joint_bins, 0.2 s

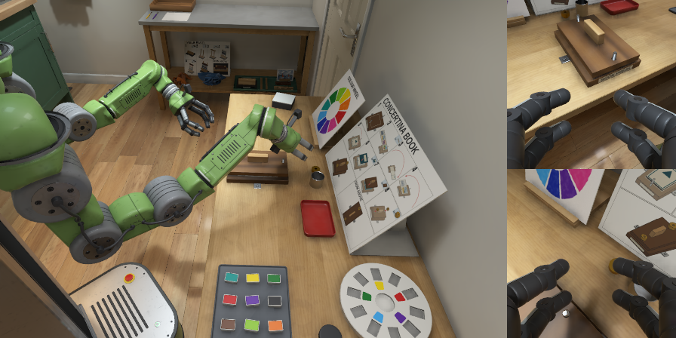R joints 5 7 67 47 32 -90 111, 729 -230 915, 70 2 -71, 4 -100 0, 42, tips 18 -29 146, 18 29 146, -18 29 147, -18 -29 147. L joints 10 -15 97 24 91 -112 54, 571 80 898, 26 -77 -58, -95 -32 0, 42, tips 18 29 147, 18 -29 146, -18 -29 146, -18 29 147. Torso joints 565. Base. Camera 92 -712 1539, 50 54 -68, 75 -66 3

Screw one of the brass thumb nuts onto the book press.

147 154 108 109 149 136 92 85 128 128 128 128 128 128 128 128 128 128 128 128 128 128 128 128 128 128 128 84 128 128 128 128 128 128 128 128 128 128 128 128 128 128 128 128
